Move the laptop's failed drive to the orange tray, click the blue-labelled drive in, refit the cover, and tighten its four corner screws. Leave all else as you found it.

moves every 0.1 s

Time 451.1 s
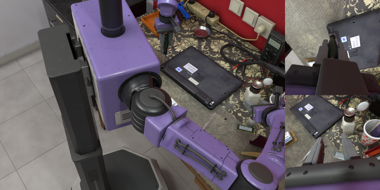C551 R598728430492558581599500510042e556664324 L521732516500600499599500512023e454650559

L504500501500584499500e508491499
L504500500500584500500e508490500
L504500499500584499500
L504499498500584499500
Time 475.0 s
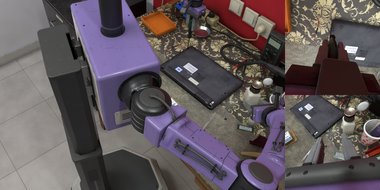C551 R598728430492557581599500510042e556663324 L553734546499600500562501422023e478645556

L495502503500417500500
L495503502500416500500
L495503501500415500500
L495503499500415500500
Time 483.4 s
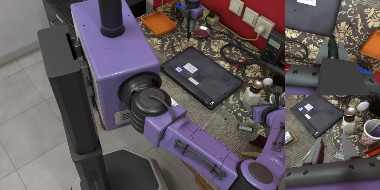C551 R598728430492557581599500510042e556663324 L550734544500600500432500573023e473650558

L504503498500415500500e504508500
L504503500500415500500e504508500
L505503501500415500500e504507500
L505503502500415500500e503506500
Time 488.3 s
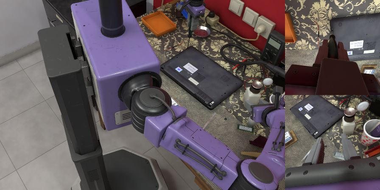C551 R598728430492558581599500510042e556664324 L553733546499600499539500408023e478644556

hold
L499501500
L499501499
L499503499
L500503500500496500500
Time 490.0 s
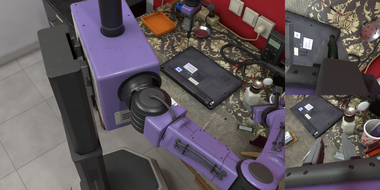C551 R598728430492557581599500510042e556663324 L550734546500600499556500583023e473648558

L498503496500415500500
L499503496500415500500
L501503496500415500500
L502503496500415501500
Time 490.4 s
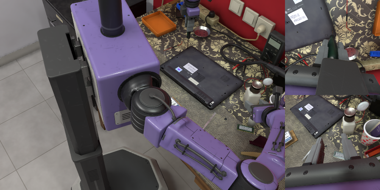C551 R598728430492557581599500510042e556663324 L550734544501600500470501595023e472649558

L503503497500415501500
L503503498500415501500
L503503498500415500500e503507500
L504503499500415500500
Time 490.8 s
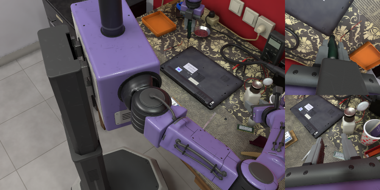C551 R598728430492557581599500510042e556663324 L551734543500600500412500547023e473650558

L504503500500415500500
L504503501500415501500
L504503503500415501500
L504503503500415501500
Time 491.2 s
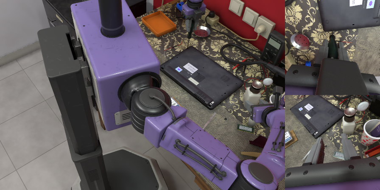C551 R598728430492557581599500510042e556664324 L552734543500600500413500450023e474652558

L503503504500415501500
L502503504500420500500
L501503504500440500500
hold
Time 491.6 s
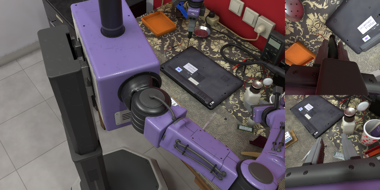C551 R598728430492557581599500510042e556664324 L553734544500600500479500402023e475653558

hold
L500503501500494500500
hold
hold
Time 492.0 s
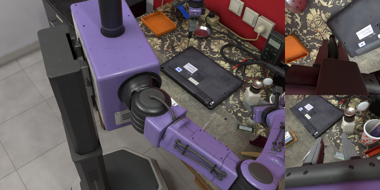C551 R598728430492557581599500510042e556664324 L553734544499600500493500400023e475654558

hold
hold
hold
L499500500
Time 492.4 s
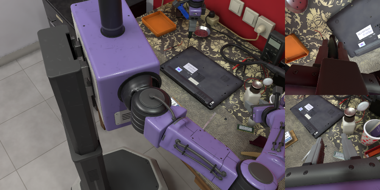C551 R598728430492557581599500510042e556664324 L553734544499600500493500400023e475654558

L499498500500504500500
L499497499500525500500e497502501
L498497498500549500500
L497498496500569500500
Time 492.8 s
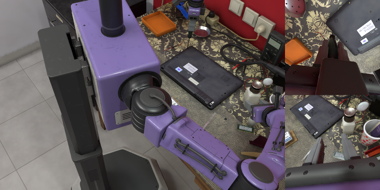C551 R598728430492558581599500510042e556663324 L553733544499600500474500404023e474654558

L497499496500578500500
L496499497500582500500
L496499498500583500500
L495500499500584500500
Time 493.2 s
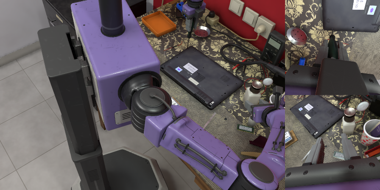C551 R598728430492557581599500510042e556663324 L552733543500600500410500456023e474652558

L495500500500584500500
L495500501500584500500
L495500502500584500500
L496499503500584500500
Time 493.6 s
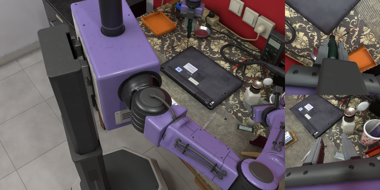C551 R598728430492558581599500510042e556663324 L551733543500600500405500532023e473651558

L497500504500584499500
L498499504500584499500
L499500505500584500500
L500500505500584500500
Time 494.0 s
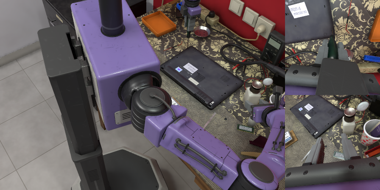C551 R598728430492558581599500510042e556663324 L550733544501600500465501594023e472649558

L501500505500584500500
L502500504500584500500e503498499
L503499504500584500500
L504499503500584500500
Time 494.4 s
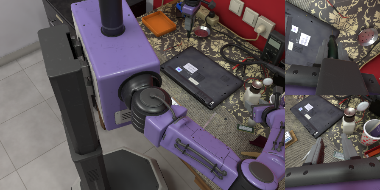C551 R598728430492558581599500510042e556663324 L550733546500600499551500586023e473648558

L504499502500584500500
L505500501500584500500
L505500500500584500500
L505500499500584500500
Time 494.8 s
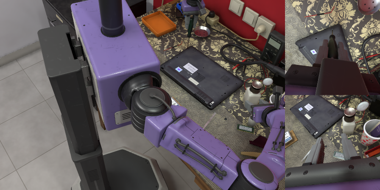C551 R598728430492558581599500510042e556663324 L552733547500600499600500503023e475646557

L504499498500584500500
L504500497500584500500
L503500496500580500500
L502500497500560500500
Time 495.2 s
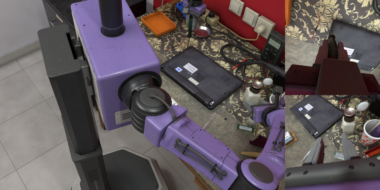C551 R598728430492558581599500510042e556663324 L553733546499600500565500424023e477644556

hold
hold
hold
L500499500500502500500
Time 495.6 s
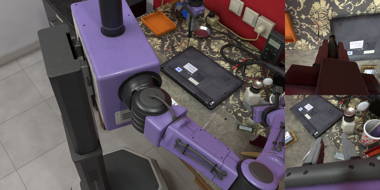C551 R598728430492558581599500510042e556663324 L553733545499600500540500408023e478644556

hold
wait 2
L500500500
L500501499
L500502499
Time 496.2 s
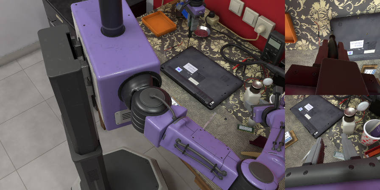C551 R598728430492558581599500510042e556663324 L553733545499600500539500408023e478644556

L500504500500496500500
L499503501500475500500
L498502503500451500500
L497502503500431500500e494508503
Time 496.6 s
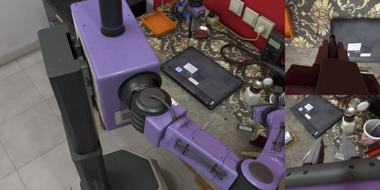C551 R598728430492557581599500510042e556663324 L553734545499600500549500413023e478644556

L496502504500421500500
L496502503500418500500
L495502502500416500500
L495502501500416500500
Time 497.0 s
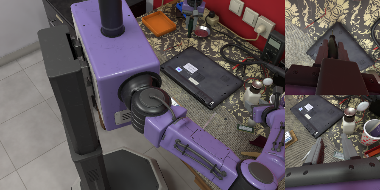C551 R598728430492557581599500510042e556664324 L552734546499600499599501486023e476646557

L495502500500415500500
L495502499500415500500
L496502498500415500500
L496502497500415500500
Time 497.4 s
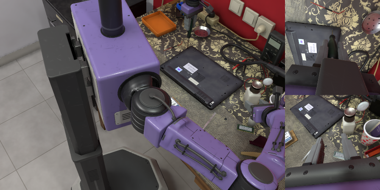C551 R598728430492557581599500510042e556664324 L551734546500600499573501569023e474647558

L497502497500416500500
L498502496500415500500
L499502496500415500500
L500502496500415500500
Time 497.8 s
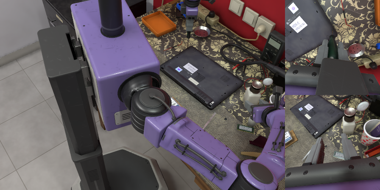C551 R598728430492557581599500510042e556664324 L550734545500600499492501600023e472649558

L501502496500416500500
L502502497500416500500e500507501
L503502497500415500500
L504502498500415500500
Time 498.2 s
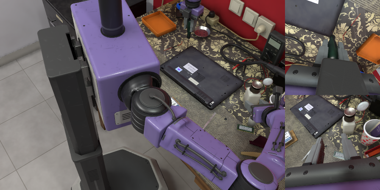C551 R598728430492557581599500510042e556663324 L550734543501600500418501557023e473650558

L504502499500415500500
L505502500500415501500
L505502501500415501500
L504502502500415501500
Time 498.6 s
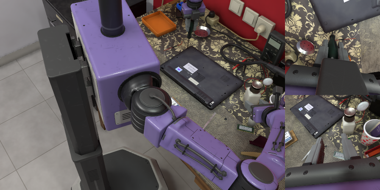C551 R598728430492557581599500510042e556663324 L552734543500600500402500482023e474652558

L504502503500415500500
L503502504500415500500
L502502504500420500500
L501502503500440500500
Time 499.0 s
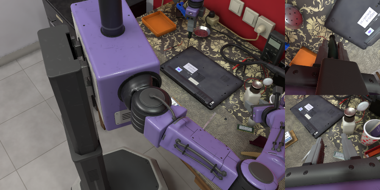C551 R598728430492557581599500510042e556663324 L553734544500600500462500407023e475653558

hold
hold
L500502501
hold
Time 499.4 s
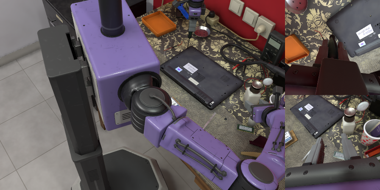C551 R598728430492557581599500510042e556663324 L553734544500600500492500400023e475653558

hold
hold
L500500500
L499497500500504500500
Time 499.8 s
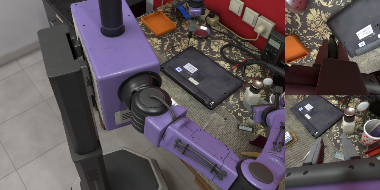C551 R598728430492557581599500510042e556663324 L553734544500600500492500400023e475653558

L499497499500524500500
L498497498500549500500e499499500
L497498497500568500500
L496499496500578500500
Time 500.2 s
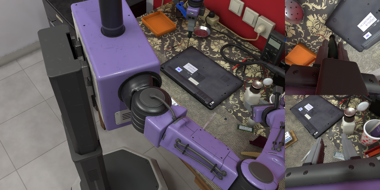C551 R598728430492558581599500510042e556664324 L553733544500600500455500411023e474653558

L496499497500582500500
L496500498500583500500
L495500499500584500500
L495500500500584500500
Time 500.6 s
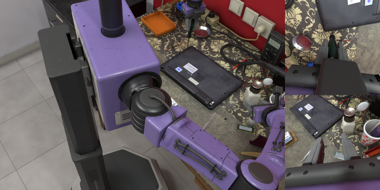C551 R598728430492558581599500510042e556664324 L552733543500600500403500477023e473651558

L495499501500584500500
L495499503500584500500
L496499503500584499500
L497500504500584500500
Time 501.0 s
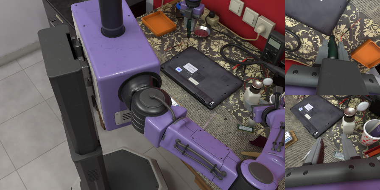C551 R598728430492557581599500510042e556664324 L550733544500600500421500561023e472650558

L498500505500584500500e499498500
L499500505500584500500e500499500
L500500505499584500500
L501500505499584500500
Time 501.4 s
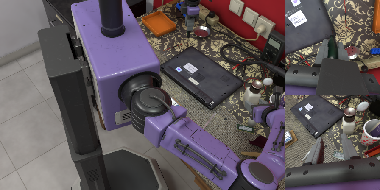C551 R598728430492558581599500510042e556664324 L550733545500600499498501600023e472649558

L503500504499584499500
L504500504500584499500
L505499503500584499500
L504499502500584500500
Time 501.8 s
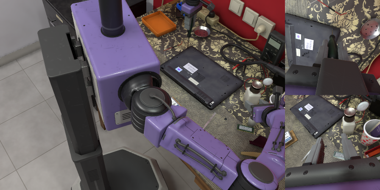C551 R598728430492558581599500510042e556664324 L551733546500600499577501564023e473647558

L504500501500584500500
L505500499500584500500
L505500498500584500500
L504499497500584500500
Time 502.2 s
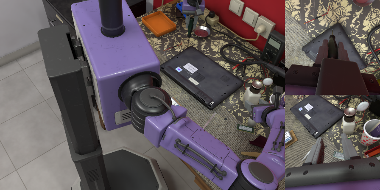C551 R598728430492558581599500510042e556664324 L552733547499600499598501480023e476645557

L503499497500585500500
L503499496500581500500
L502499497500560500500
L501500498500535500500
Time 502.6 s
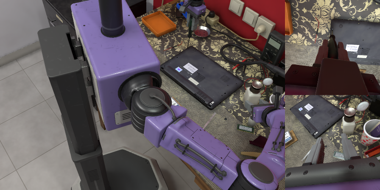C551 R598728430492558581599500510042e556664324 L553733545499600500550500414023e478644556

hold
hold
hold
hold
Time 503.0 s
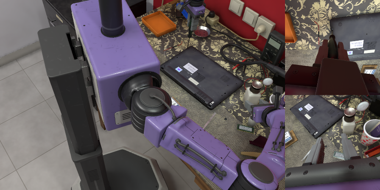C551 R598728430492558581599500510042e556664324 L553733545499600500539500408023e478643556

hold
L500501499
L500502499
L500503500500496500500
L499503501500476500500
L499502503500452500500e495508503
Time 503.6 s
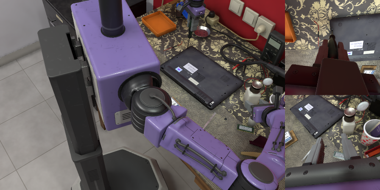C551 R598728430492558581599500510042e556664324 L553734545499600500544500410023e478644556

L497502504500432500500
L497502504499421500500
L496502504499417500500
L495502503499416500500
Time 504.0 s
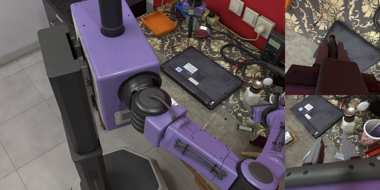C551 R598728430492557581599500510042e556663324 L552734546499600499593501464023e476646557

L495502501500416500500
L495502500500415500500
L495502499500415501500
L496502498500415501500
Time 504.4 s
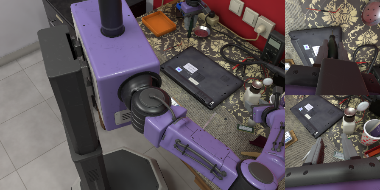C551 R598728430492557581599500510042e556663324 L551734546500600499586501550023e474648558

L496502497500415501500
L497502496500416500500
L497502496500416500500
L499502496500416500500
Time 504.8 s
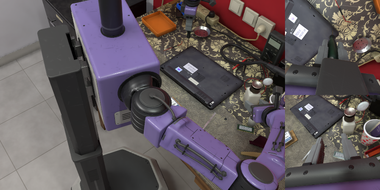C551 R598728430492557581599500510042e556663324 L550734545500600499515501599023e472649558

L500502496500415500500
L501502496500415500500
L502502496500415501500
L503502497500415501500
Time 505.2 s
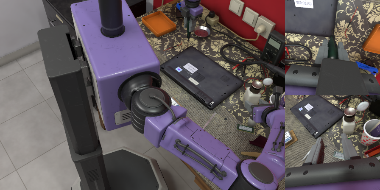C551 R598728430492557581599500510042e556663324 L550734544501600499432501574023e472650558

L503502497500415501500
L504502498500416500500e504508500
L504502499500416500500
L504502500500416500500
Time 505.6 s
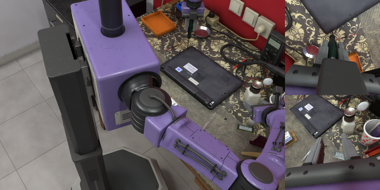C551 R598728430492557581599500510042e556663324 L551734543501600500400501504023e473651558

L504502502499415500500
L504502503499415501500
L504502504499415501500
L503502504500419501500
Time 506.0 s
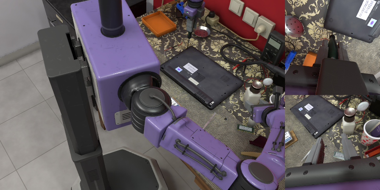C551 R598728430492557581599500510042e556663324 L553734544500600500443500418023e474653558

L502502503500440501500
hold
hold
hold
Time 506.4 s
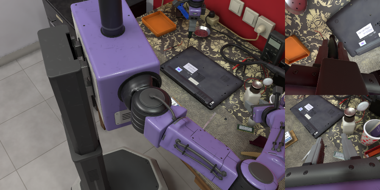C551 R598728430492557581599500510042e556663324 L553734544499600500489500401023e475654558

L500502500500498500500
hold
hold
hold
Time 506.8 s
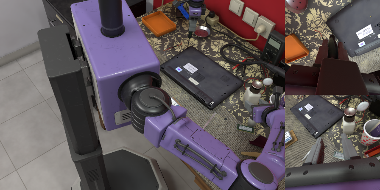C551 R598728430492557581599500510042e556663324 L553734544499600500492500400023e475654558

L500499500
L500497500500504500500
L499497499500523500500
L498497497500545499500
L497498496500563499500
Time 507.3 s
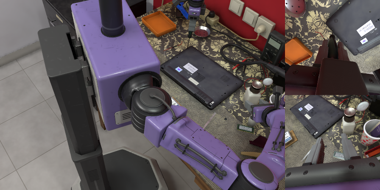C551 R598728430492558581599500510042e556663324 L553733544499600500474500403023e475653558

L496499496500571500500
L496499498500575500500
L496500498500576500500
L496500499500576500500
